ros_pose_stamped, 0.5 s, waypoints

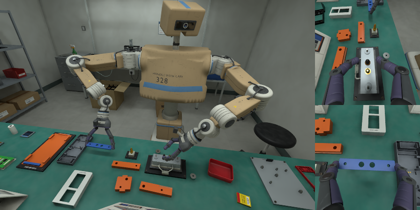R 402 -355 60, 58 0 -82, 0 -100 0, 126, tips 0 -76 145, 0 71 145. L 432 -2 105, 0 -70 -71, -100 0 0, 40, tips 0 29 146, 0 -28 147. Base. Camera 903 9 641, -85 -10 -51, -14 99 3
right_pose: {position: {x: 0.4016, y: -0.3548, z: 0.0596}, orientation: {x: -0.953, y: 0.000, z: -0.302, w: 0.000}}
right_gripper: {position: 0.1261}
right_thumb: {thumb_x: 0.0000, thumb_y: -0.0762, thumb_z: 0.1448}
right_index: {index_x: 0.0000, index_y: 0.0713, index_z: 0.1453}
left_pose: {position: {x: 0.4316, y: -0.0018, z: 0.1047}, orientation: {x: 0.653, y: -0.655, z: 0.268, w: 0.269}}
left_gripper: {position: 0.0404}
left_thumb: {thumb_x: 0.0000, thumb_y: 0.0289, thumb_z: 0.1456}
left_index: {index_x: 0.0000, index_y: -0.0281, index_z: 0.1466}
base: {forward: 0.0000, left: 0.0000, turn_left: 0.000}

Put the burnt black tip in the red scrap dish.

right_pose: {position: {x: 0.4014, y: -0.3546, z: 0.0596}, orientation: {x: -0.953, y: 0.000, z: -0.302, w: 0.000}}
right_gripper: {position: 0.1161}
right_thumb: {thumb_x: 0.0000, thumb_y: -0.0555, thumb_z: 0.1509}
right_index: {index_x: 0.0000, index_y: 0.0408, index_z: 0.1497}
left_pose: {position: {x: 0.4319, y: -0.0012, z: 0.0938}, orientation: {x: 0.653, y: -0.655, z: 0.268, w: 0.270}}
left_gripper: {position: 0.0310}
left_thumb: {thumb_x: 0.0000, thumb_y: 0.0249, thumb_z: 0.1456}
left_index: {index_x: 0.0000, index_y: -0.0231, index_z: 0.1466}
